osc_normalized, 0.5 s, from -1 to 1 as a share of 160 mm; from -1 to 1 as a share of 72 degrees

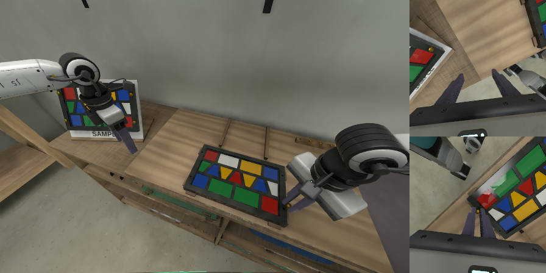R 284 -249 78, 0 0 -100, 94 33 0, 12. L 481 286 123, 0 0 -100, -65 -76 0, 82. Base. Head 0 46. Camera 151 0 500, 70 0 -72, 0 -100 0

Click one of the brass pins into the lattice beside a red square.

[-0.001, 0.009, -0.066, 0.000, 0.000, 0.000, 0.99, 0.000, 0.000, 0.000, 0.000, 0.000, 0.000, -0.28, 0.000, 0.000, 0.000, 0.000, 0.000]
